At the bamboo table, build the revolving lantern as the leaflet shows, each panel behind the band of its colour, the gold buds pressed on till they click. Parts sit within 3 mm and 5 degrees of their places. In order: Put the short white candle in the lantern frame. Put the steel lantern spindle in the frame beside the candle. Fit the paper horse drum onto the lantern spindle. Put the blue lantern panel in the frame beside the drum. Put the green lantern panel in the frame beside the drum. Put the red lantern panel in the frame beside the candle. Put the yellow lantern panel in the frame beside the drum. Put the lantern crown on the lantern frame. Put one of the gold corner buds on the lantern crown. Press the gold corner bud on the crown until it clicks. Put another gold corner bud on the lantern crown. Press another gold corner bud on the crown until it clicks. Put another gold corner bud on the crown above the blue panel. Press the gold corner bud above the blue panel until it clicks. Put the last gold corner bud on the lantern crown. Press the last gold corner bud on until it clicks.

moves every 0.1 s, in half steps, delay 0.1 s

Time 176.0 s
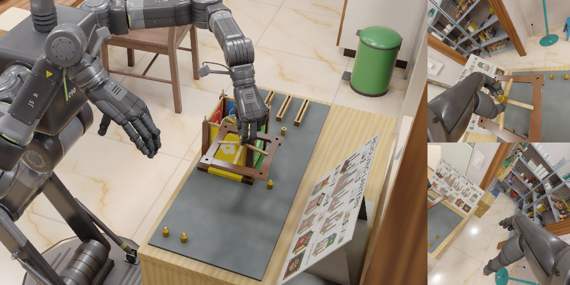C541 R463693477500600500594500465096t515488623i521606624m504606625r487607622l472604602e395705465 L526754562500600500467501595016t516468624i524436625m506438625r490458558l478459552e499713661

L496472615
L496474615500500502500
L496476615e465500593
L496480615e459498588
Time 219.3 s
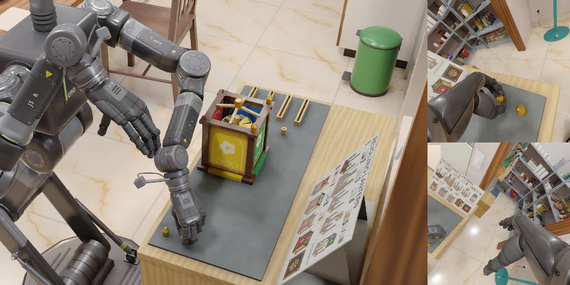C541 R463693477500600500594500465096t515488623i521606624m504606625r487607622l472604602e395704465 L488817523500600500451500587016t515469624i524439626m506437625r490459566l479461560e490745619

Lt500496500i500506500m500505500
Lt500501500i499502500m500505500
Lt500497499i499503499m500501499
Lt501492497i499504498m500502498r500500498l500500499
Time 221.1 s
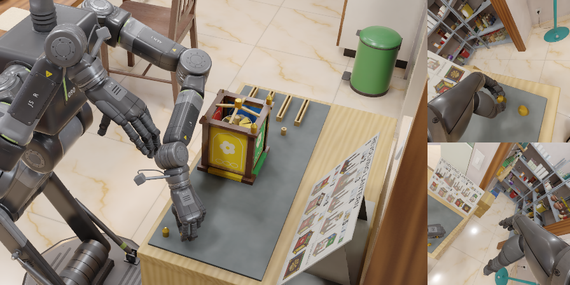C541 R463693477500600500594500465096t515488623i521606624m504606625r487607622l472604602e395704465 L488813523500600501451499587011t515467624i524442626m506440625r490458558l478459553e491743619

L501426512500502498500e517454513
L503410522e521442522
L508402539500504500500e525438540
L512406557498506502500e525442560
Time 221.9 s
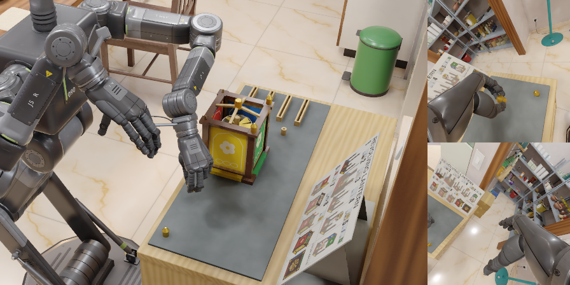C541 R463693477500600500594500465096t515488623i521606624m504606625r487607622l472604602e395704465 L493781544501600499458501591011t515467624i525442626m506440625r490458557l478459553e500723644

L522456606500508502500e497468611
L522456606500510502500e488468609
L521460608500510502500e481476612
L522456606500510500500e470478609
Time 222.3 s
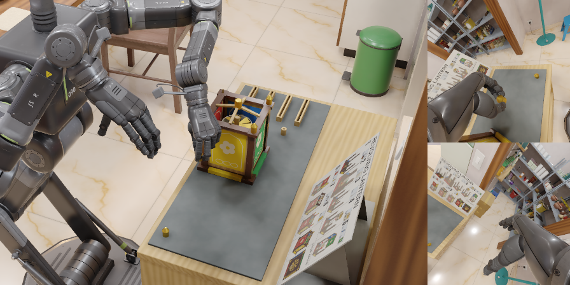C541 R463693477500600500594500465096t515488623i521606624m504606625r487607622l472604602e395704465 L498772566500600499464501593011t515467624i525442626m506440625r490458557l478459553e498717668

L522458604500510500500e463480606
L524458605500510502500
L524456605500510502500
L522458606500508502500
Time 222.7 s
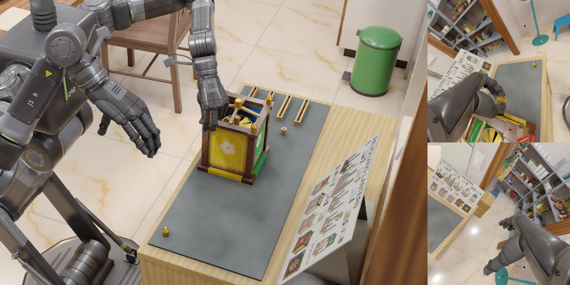C541 R463693477500600500594500465096t515488623i521606624m504606625r487607622l472604602e395704465 L503763587500600498470501595011t515467624i525442626m506440625r490458557l478459553e489714689

L522456604500508500500
L522458606500510502500
L522458606500510502500
L524460605500510502500
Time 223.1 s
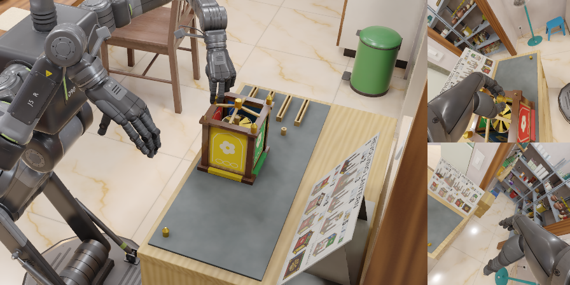C541 R463693477500600500594500465096t515488623i521606624m504606625r487607622l472604602e395704465 L508755609499600498477502597011t515467624i525442626m506440625r490458557l478459553e477715706

L524474605500510500500
L524494605500510500500
L518528584500508502500
L513556561
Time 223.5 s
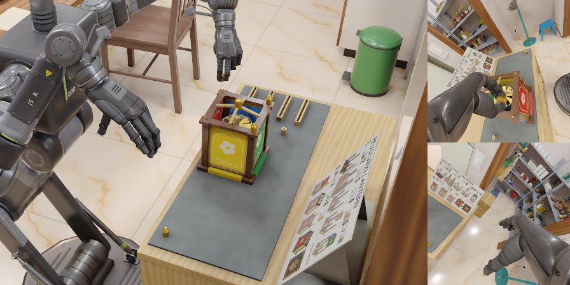C541 R462693477500600500594500465096t515488623i521606624m504606625r487607622l472604602e395704465 L513754629499600497483503599011t515467624i525442626m506440625r490458557l478459553e466717715

L506560529
L502544512
L500524500
hold
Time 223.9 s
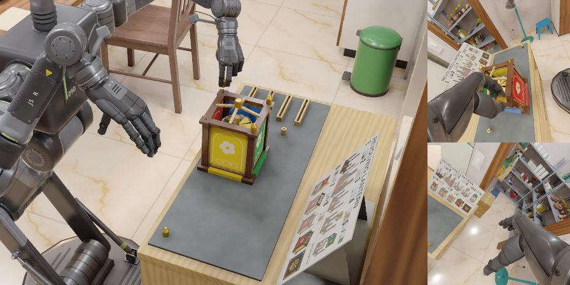C541 R463693477500600500594500465096t515488623i521606624m504606625r487607622l472604602e395704465 L514763633498600498484502599011t515467624i525442626m506440625r490458557l478459553e463720717

L500500500
L500498500500502500500
hold
hold
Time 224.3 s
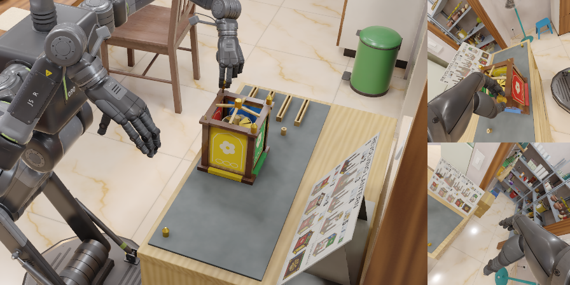C541 R463693477500600500594500465096t515488623i521606624m504606625r487607622l472604602e395704465 L514764633498600498485502599011t515467624i525442626m506440625r490458557l478459553e464720717

hold
hold
hold
L498500498
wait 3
L500500500
L500504502498500498500
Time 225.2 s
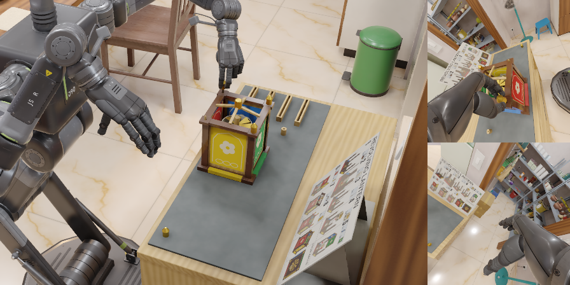C541 R463693477500600500594500465096t515488623i521606624m504606625r487607622l472604602e395704465 L514764633498600498485502599011t515467624i525442626m506440625r490458557l478459553e464720717

L500508502
L498512502
L500514500
L500512500
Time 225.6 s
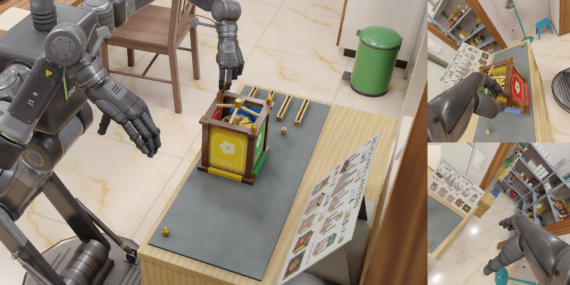C541 R463693477500600500594500465096t515488623i521606624m504606625r487607622l472604602e395704465 L514766633499600497485503599011t515467624i525442626m506440625r490458557l478459553e463720717

L500508500
hold
hold
Lt501495499
Lt500498500i500501500m500501500
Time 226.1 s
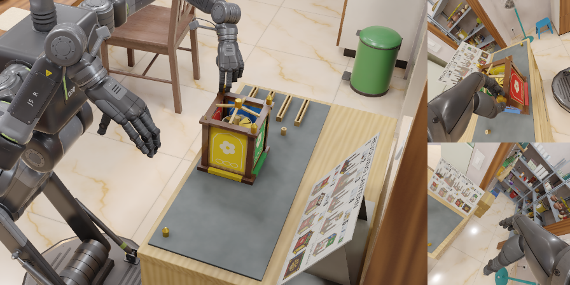C541 R462693477500600500594500465096t515488623i521606624m504606625r487607622l472604602e395704465 L514768633499600497485503599012t515468625i525441626m506440626r490458557l478459553e463720717

Lt500501500i500499500m500499500
Lt500501500i500498500m500498500
Lt500502500i500498500m500498500
Lt500502500i500497500m500497500
Lt500505500i500493500m500495500r500500501l500500501
Lt500505500i499492500m500494500r500500502
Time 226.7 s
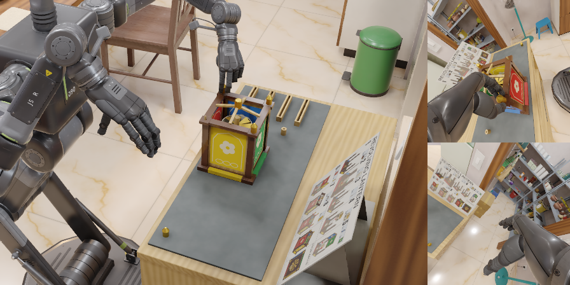C541 R463693477500600500594500465096t515488623i521606624m504606625r487607622l472604602e395704465 L514768633499600497485503599017t515470625i525438626m506437625r490458558l478459553e463720717

Li499495499m500496500r500503504l501503503
Lr500501506l501502504
hold
hold
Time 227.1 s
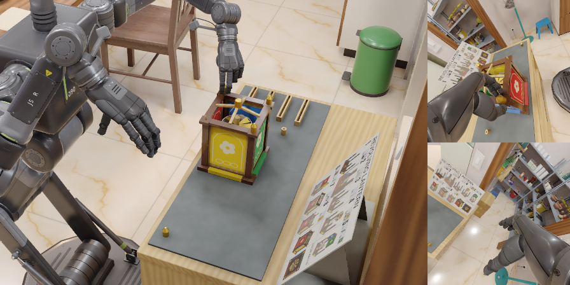C541 R463693477500600500594500465096t515488623i521606624m504606625r487607622l472604602e395704465 L514768633499600497485503599027t515474625i524432625m506432625r490460563l479461556e463720717

L498496500r500500502l500500502
L498488498503500497500
Re500502500 L498480498507500496500l500500502e503488497
L498482498r500500501
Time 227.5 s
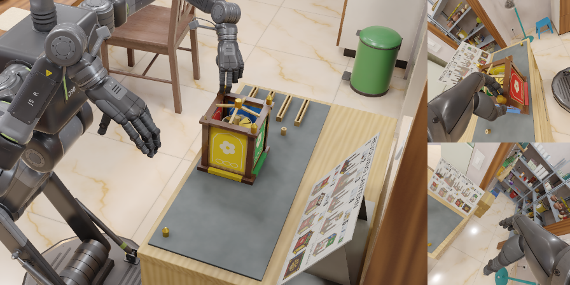C541 R463693477500600500594500465096t515488623i521606624m504606625r487607622l472604602e395704465 L514766633500600498485502599027t515474625i524432625m506432625r490460565l479461559e464719717

L500490500
hold
hold
hold
Lt500494500i500504500m500505500
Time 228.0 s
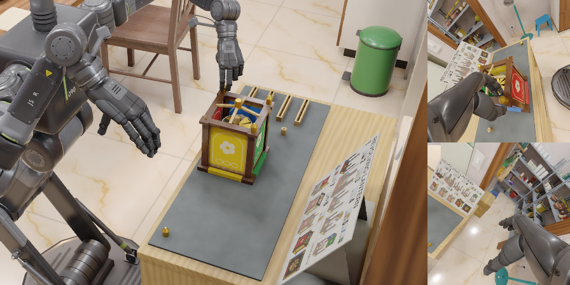C541 R463693477500600500594500465096t515488623i521606624m504606625r487607622l472604602e395704465 L514765633500600500485500599027t515474625i524432625m506432625r490460566l478461559e464719717

hold
Li500504500m500506500
Lt500495500i500505500m500506500
Lt500495500m500506500
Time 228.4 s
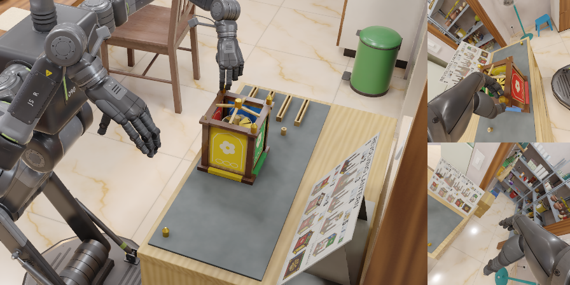C541 R463693477500600500594500465096t515488623i521606624m504606625r487607622l472604602e395704465 L514765633500600500485500599015t515468625i524437625m506439626r490460566l478461559e464719717

Lt500495500i500505500m500506500
Li500505500m500501500
Lt500500499i500505500
Lt500498499i500502500m500503499
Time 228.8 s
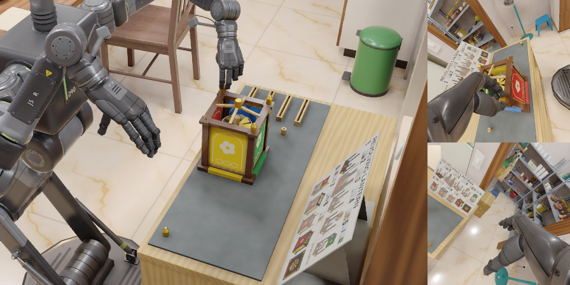C541 R463693477500600500594500465096t515488623i521606624m504606625r487607622l472604602e395704465 L514765633500600500485500599009t515466625i524442626m507441626r490460566l478461559e464719717

Lt501493498i499501499m500505498r500500499l500500499
Lt501492498i499501499r500500497l501500497
hold
L498502500i500502499r500500497
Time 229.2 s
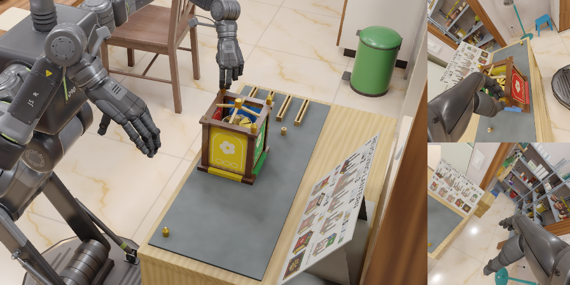C541 R463693477500600500594500465096t515488623i521606624m504606625r487607622l472604602e395704465 L514765633500600500485500599008t515465624i524442625m507442626r490460564l479461557e464719717

L498508500m499505498r500500497l500499498
L498512500
L498516500i499503499m499506498r500499498l500499498
L498520500t501492498r500499498l500499498
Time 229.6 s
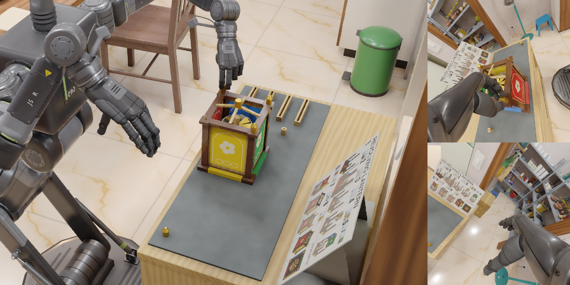C541 R462692477500600500594500465096t515488623i521606624m504606625r487607622l472604602e395704465 L514765633501600499484501599008t515465624i524442625m506442626r490459561l479460555e464719717

L498524502m500505498r500499498
L498524502r500499498l500499498
L498524502t501491498r500499498
hold
hold
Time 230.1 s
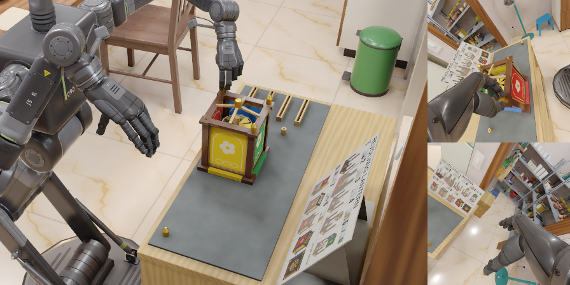C541 R462692477500600500594500465096t515488623i521606624m504606625r487607622l472604602e395704465 L514766633502600499484501599008t514465624i523442625m506443626r490458558l478459552e464719717

L498514502
L498504502
L498498502
L498492500
L498490500
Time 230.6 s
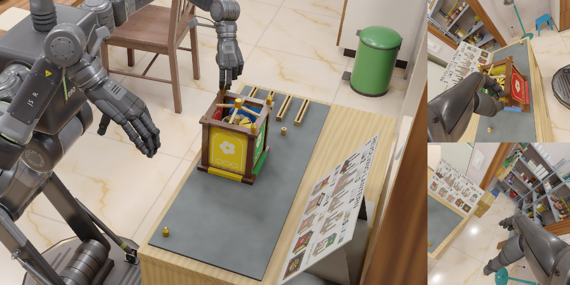C541 R463693477500600500594500465096t515488623i521606624m504606625r487607622l472604602e395704465 L514765633500600500485500599007t515464624i524442625m506442626r490458558l478459552e464719717

Lt501493498m500507497
hold
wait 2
L498486500t500497499i500501500m500504498
L498478500t499500500i500499500m500499500
